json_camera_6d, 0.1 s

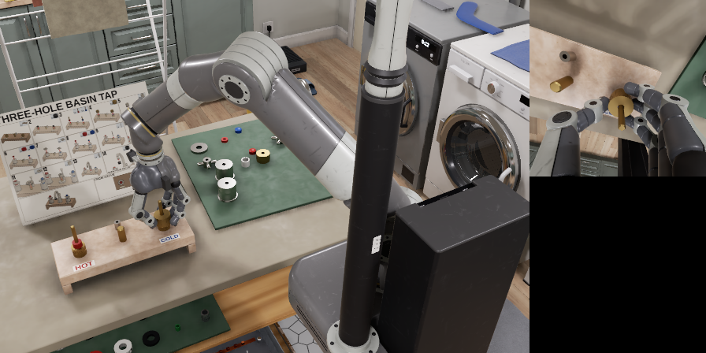R -258 98 1441, 2 79 61, 76 -40 51, 34, tips 0 -25 175, 30 18 176, 0 33 179, -30 19 176. Base. Camera 1054, -2 -79 -61
{"arm": {"position": [-0.258, 0.098, 1.441], "rotation": [-0.647, -0.455, 0.612, 0.763, -0.404, 0.506], "gripper": 0.034, "thumb": [0.000, -0.025, 0.175], "index": [0.030, 0.018, 0.176], "middle": [0.000, 0.033, 0.179], "ring": [-0.030, 0.019, 0.176]}, "base": [0.000, 0.000, 0.000]}

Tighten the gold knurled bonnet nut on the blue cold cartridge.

{"arm": {"position": [-0.260, 0.098, 1.443], "rotation": [-0.239, -0.588, 0.773, 0.971, -0.157, 0.180], "gripper": 0.019, "thumb": [0.000, -0.018, 0.173], "index": [0.030, 0.019, 0.176], "middle": [0.000, 0.018, 0.175], "ring": [-0.030, 0.019, 0.176]}, "base": [0.000, 0.000, -0.001]}
